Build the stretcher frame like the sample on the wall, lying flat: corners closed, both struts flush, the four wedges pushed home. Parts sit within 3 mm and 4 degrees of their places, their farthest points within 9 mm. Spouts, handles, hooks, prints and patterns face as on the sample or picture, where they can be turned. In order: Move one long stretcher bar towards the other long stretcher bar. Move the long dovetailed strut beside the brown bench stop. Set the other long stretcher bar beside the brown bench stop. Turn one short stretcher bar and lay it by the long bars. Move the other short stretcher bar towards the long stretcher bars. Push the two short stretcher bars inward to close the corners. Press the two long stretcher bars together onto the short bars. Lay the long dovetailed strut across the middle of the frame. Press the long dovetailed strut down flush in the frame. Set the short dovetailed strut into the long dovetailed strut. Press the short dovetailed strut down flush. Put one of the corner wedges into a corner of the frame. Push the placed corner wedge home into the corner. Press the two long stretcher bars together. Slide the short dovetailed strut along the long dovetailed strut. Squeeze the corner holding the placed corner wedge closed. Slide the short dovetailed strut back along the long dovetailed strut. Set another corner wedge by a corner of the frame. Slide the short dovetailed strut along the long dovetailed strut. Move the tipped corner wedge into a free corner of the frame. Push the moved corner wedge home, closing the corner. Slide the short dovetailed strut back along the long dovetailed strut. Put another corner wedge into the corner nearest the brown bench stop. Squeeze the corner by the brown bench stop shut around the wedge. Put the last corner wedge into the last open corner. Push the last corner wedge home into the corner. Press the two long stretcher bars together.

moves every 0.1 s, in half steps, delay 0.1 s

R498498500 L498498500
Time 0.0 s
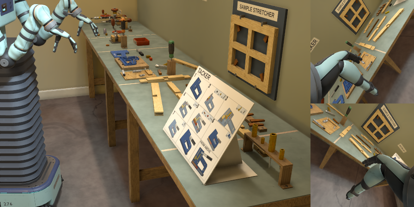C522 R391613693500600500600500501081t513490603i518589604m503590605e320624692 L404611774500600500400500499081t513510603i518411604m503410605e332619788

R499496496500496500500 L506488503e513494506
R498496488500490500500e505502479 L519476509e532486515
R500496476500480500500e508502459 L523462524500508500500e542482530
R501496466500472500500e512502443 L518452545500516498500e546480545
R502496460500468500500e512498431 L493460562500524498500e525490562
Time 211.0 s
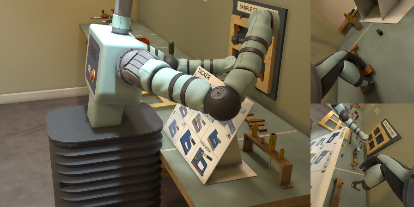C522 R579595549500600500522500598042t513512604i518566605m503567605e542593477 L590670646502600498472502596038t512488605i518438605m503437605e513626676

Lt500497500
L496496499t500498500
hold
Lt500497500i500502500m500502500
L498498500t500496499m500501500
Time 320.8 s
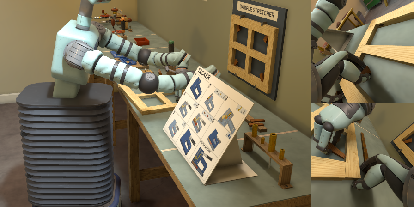C522 R554672673483599503523501597039t513513605i517566605m504565605e491629621 L527671682501600500510500599017t513476604i518447605m504447605e484639759

L502494502
L502496500
L500498498t502482494i499513495m500504498
Rm499502501 L498498498t502484496i499512496m500503499
L498498500
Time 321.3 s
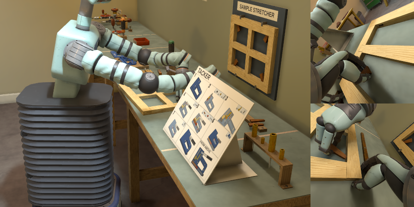C522 R554672673483599503523501597039t513513605i517566605m504565605e491629621 L528671682501600500510500599017t514476605i518447605m503447605e484639758

Rm499502501
hold
Lt502482494i500514495m501504498
R494498501m500502500 L502498500t502479493i499515494
R492498501 L506498499m500505498
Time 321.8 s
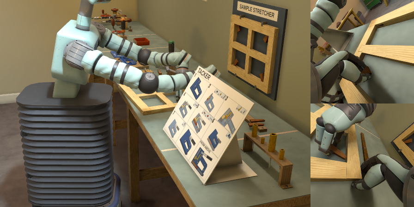C522 R554672673483599503523501597040t513513605i517566605m503565606e491629621 L528672682501600500510500599017t514476605i518447605m503447605e484639758

L508496499
L506496501i500515494
Ri501499500 Lt502476491i500517493
Ri502498500 Lt503473489i500519492m501506498
Ri502497500 Lt503471487i499520491m501507497
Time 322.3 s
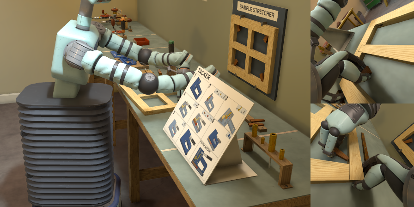C522 R554672673483599503523501597042t512513605i517567605m503567606e491629621 L530672681501600500510500599016t514476605i518447605m503447604e485638757

Rm500499500
Rt500501500i501497500
Ri500499500
Ri499500500
R500496500 Lt510473488m500510496
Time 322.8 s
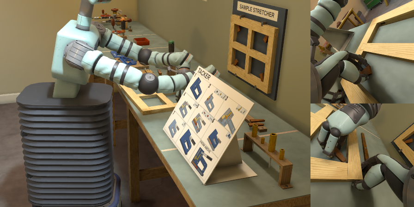C522 R554672673483599503523501597040t513513605i518564605m503566606e491629621 L530672682501600500510500600014t508474604i526451604m504446605e485638757

Ri499501500 L496498499t506486496i493510496m500506498
Ri500501500 Lt501500500i500499500m500501500
Lt500501500i501499500m500499500
Lt500501500i502499500m500498500
Lt501501500i501499500m500497500
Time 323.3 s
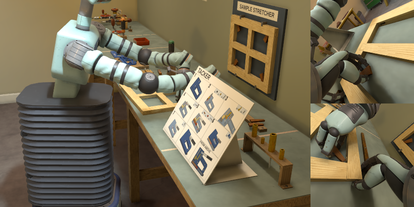C522 R554672673483599503523501597039t513513605i518565605m504565605e491629621 L530672681501600500510500599017t508477604i526449604m504445605e485638757

Lt501502500i501497500m500497500
Lt503507500i498491500m500493500
Rm499500499 Lt503506500i495492501m500496500
Lt503503500i494494501m500498500
Li494497501
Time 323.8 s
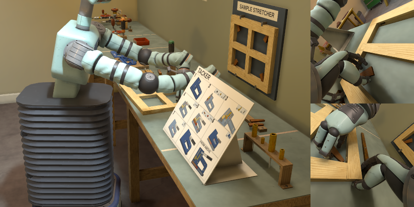C522 R554672673483599503523501597039t513513605i518565605m504565605e491629621 L530672681501600500510500599030t511483604i524441605m504439605e485638757

Li496499500
Li497500500
Rm500501501 Li498500500
hold
L496490501
L490478502
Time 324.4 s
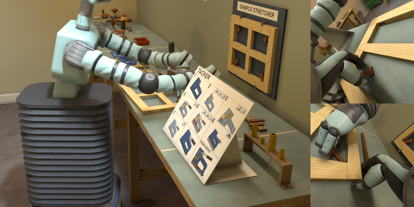C522 R554672673483599503523501597039t513513605i518565605m503565605e491629621 L530672681501600500510500599031t512482604i518439605m504439605e485638757

L483474508501502496500i500501500
L476474513499504490500t501492499i499506499m500503499
L471476518498504486500t501498500i500503500m500502500
L471480520496504485500t500496500i500505500m500505500
L473484518498504488500t500498500i500504500
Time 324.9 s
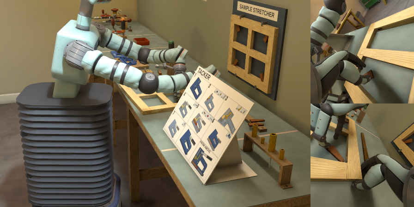C522 R554672673483599503523501597039t513513605i518565605m503565605e491629621 L525666684509600500512499599024t513478604i518443605m504441605e484638763

L478486515498504490500t500497500i500505500m500504500
L485490508499502492500t500497500m500505500
L493494503t500497500
Lt500499500i500502500m499500500
Lt501491498i500507498m500502499
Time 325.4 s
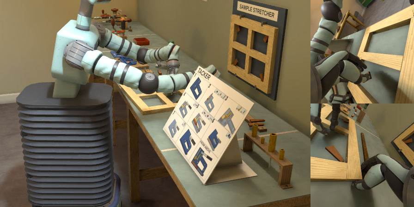C522 R554672673483599503523501597039t513513605i518565605m503565605e491629621 L521664687518598498514500599016t513475604i518448605m504447605e482640769

Lt500499500i500499500m500501500
R490494502500502498500i500499500m500499500 L494494511t500496499i500502499
R476486509499506496500 L490492529500496502500t501491497i499506498m500504499
R458474514497510492500t500503500i500498500 L482488552499488504500t499502501i500498500m500500501
R438462521496514487500t501512498i500493499m500497499 L475482575499484504500i500496501m500499500
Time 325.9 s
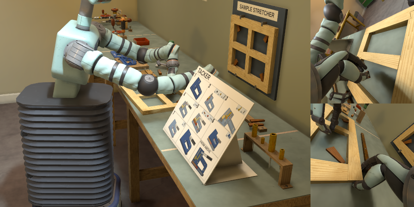C522 R553672673484599503524501597040t512513605i518565605m503565605e489631618 L520663689517598498514500599009t513471603i518451604m504448605e481640772

R427458528496516485500t502521495i500487497m500494498 L469478588499482504500e466496578
R427458528498518486500t502524494i500485497m500491498 L468478594501480506500t500503501m500499500e458494581
R438466523498516490500t501511498i500493499m500494500 L469480599501478506500
R455476516497510493500t499486503i500508502m500502501 L469480599501478506500
R472484510499504496500m500505502 L469480599501480508500
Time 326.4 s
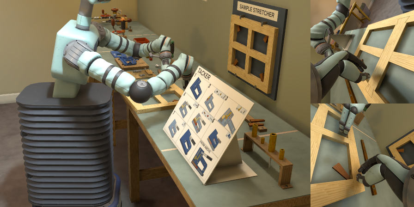C522 R535662680498600500539500592006t514536600i518551603m503557604e483632602 L513658714513599500495500600013t513473605i518448605m504448605e470638794

Rm500504501 L469478599499480508500
L468478596499478506500e429472570
L468478596499478506500e424470564
L469478599499478506500e419462559
L469478599499480506500e415456552
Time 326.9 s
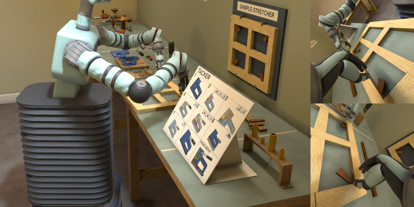C522 R532660681500600500541500591031t512518604i518561605m503561605e483631601 L504653741508600501475501597013t513474605i518448605m504448605e451630815

L467478598499480506500e413456544
L468478596499478506500
R498496500500502500500 L470480595499478506500
L470480593499480506500e427470516
L474482579499484504500
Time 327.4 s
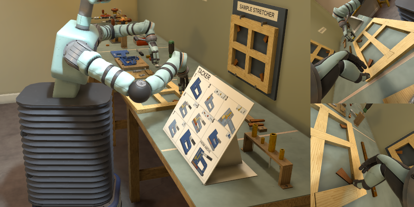C522 R532660681500600500541500591031t512517604i518561605m503561605e483631601 L496648767503600500456501590013t513474605i518448605m504448605e426617827

R498498498 L482486556499488504500
L489490533500492502500
L494494513
hold
hold
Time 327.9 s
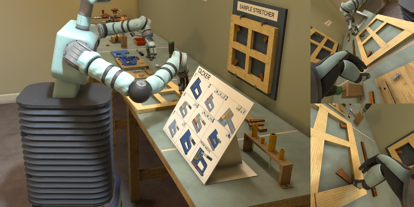C522 R532660681500600500542500591031t512517604i518561605m503561605e483631601 L492645781500600499447501585013t513474605i518448605m504448605e416616828

hold
hold
R498498498 L496496497
R499498496
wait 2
L498496498
hold
R496504501
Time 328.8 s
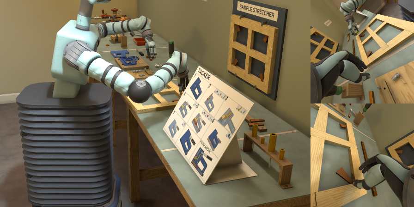C522 R532660681500600500542500591031t512517604i518561605m503561605e483631601 L492645781500600500447501585013t513474605i518448605m504448605e416616828

R487516504500502500500
R481528505500504500500
R477534507502504500500
R481534505502504500500
R487528504
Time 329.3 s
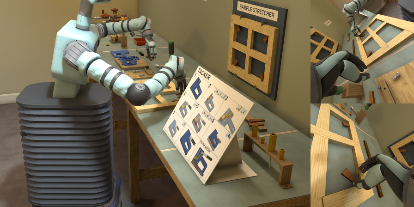C522 R529665682500600500543500590031t512517604i518561605m503561605e481635601 L492645781500600500447501585013t513474605i518448605m504448605e416616828

R492522501
R496522497
R498518498m500503501
R500518498t500505500i500496500m500497501
hold
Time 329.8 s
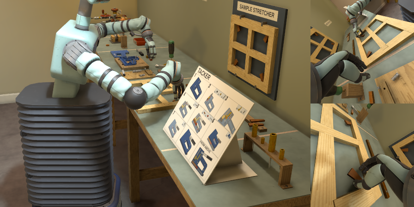C522 R527670683501600502545498589031t512517604i518561605m503559604e479638601 L492645781500600500447501585013t513474605i518448605m504448605e416616828

R500518498495500503500i500496500
Rt500503500i500496500m500497501
Rt500503500i500496500
R499518494t500503500i500496500m500498501
Rt500503500m500497501
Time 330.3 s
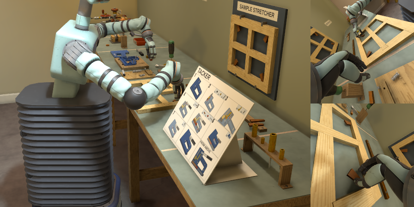C522 R527670684502600502545497589021t513523604i518555605m503557604e479639601 L492645781500600500447501585013t513474605i518448605m504448605e416616828

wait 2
Rm500496500
Rt500499500m500501500
Rt500503499i500498499m500499500
Rt501507498i500495499m500498500
Rt501509497i500494498m500497500
hold
Rt500504499
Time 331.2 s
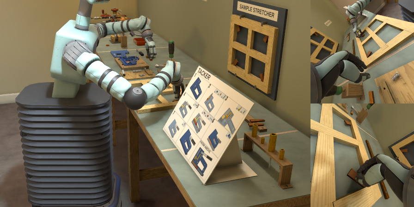C522 R527670684502600502545497589009t514531602i518548604m503557604e479639601 L492645781500600500447501585013t513474605i518448605m504448605e416616828

hold
hold
hold
Rm500497500
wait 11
R499518496495496505500
R499518496495492505500
R499518496495492505500
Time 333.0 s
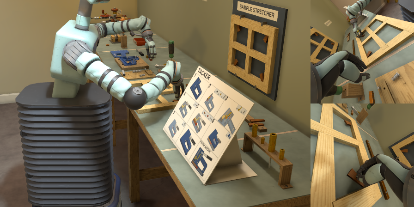C522 R527670684502600502543497590004t514535602i518546603m503556603e479639601 L492645781500600500447501585013t513474605i518448605m504448605e416616829

R499518496495492505500m501497501
R498518498495490503500i500499500
R500508500497490504500t500501500
R498506500498492502500m500499500
R498506500498492500500t500502500
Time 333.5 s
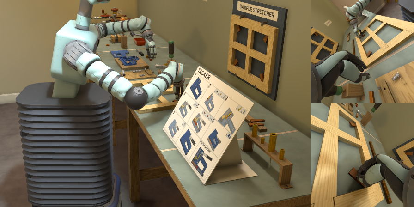C522 R527672684500600501536499593002t514535601i518546603m504553604e480639602 L492645781500600500447501585013t513474605i518448605m504448605e416616828

R498506500498490502500i500501501
R498506500500490502500t500500501i500502501
R498506500500492500500t499498501i500503501
R498506500500492500500t499496501i500504501m500501500
R498508500500490500500t499495502i500504502m500501501
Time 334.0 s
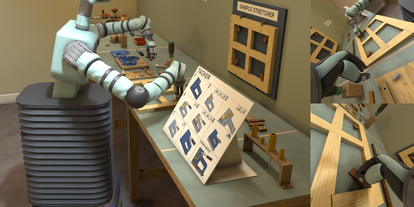C522 R527672684500600500528500596002t514535602i517546603m504553604e480638603 L492645781500600500447501585013t513474605i518448605m504448605e416616828

R498506500500490500500t499494502i500505502
R498506500498492500500 L498498498
R498508498498494500500m500501500
R498508498t499490502i500509502m500503500
Rt499486502i500513502m500506500
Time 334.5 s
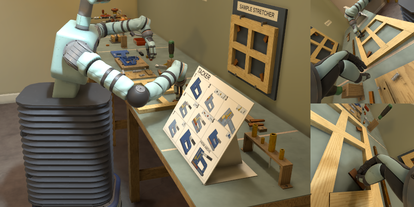C522 R527672685500600500521500598004t513533602i517547604m504554605e481637604 L492645781500600500447501585013t513474605i518448605m504448605e416616829

Rt499484502i501514502m500506500
Rt500484502
Rt500483502i500503500
Rt500484502m500502500
Rt500487502
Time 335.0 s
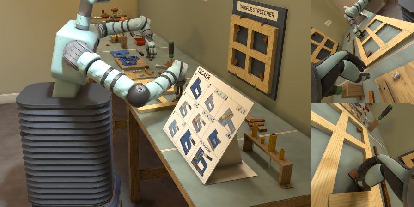C522 R527672685500600499520501598026t513522603i518561606m504560605e481637604 L492645781500600500447501585013t513474605i518448605m504448605e416616829

Rt500499501
Rt500505500
Rt500505499
Rt500508499i500497500m500498500
R498492498t501510498i500494499m500497500
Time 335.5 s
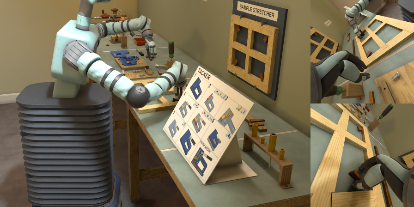C522 R527673684500600500520500598034t513515605i518561605m504561605e481638604 L492645781500600500447501585013t513474605i518448605m504448605e416616829

R498480498t500501500i500501500m500501500
R498468500m500502500
R498460500
R498460498
R498468498
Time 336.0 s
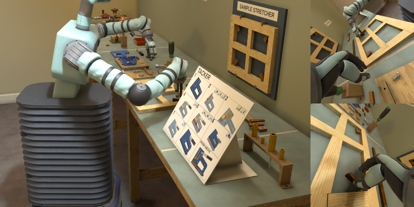C522 R527667685500600500520500598030t513518604i518561605m504561605e482635603 L492645781500600500447501585013t513474605i518448605m504448605e416616828

R498478498
hold
hold
hold
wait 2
Rt500497501i500504501m500496499
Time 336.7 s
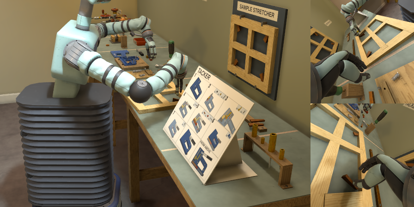C522 R527662685500600500520500598031t513518604i518561605m504561605e483632603 L492645781500600500447501585013t513474605i518448605m504448605e416616828

Rt500489501i499513501m500486490
Rt500481501i496522500m501476473
Rt501479499i496522498m501480465
Rt501485498i497513497m501490470
Rt500489498i498507498m501498483
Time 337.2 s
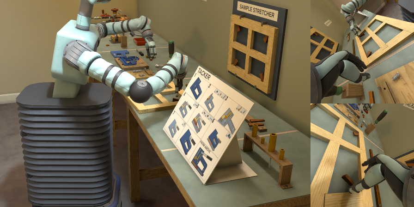C522 R527663685500600500520500598051t513498605i514585605m505537574e483632603 L492645781500600500447501585013t513474605i518448605m504448605e416616828

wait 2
Rm500500499
hold
R498498498502498500500t500504501i500496501
R499500496502494500500
R499502494500490500500t500507500i500492500
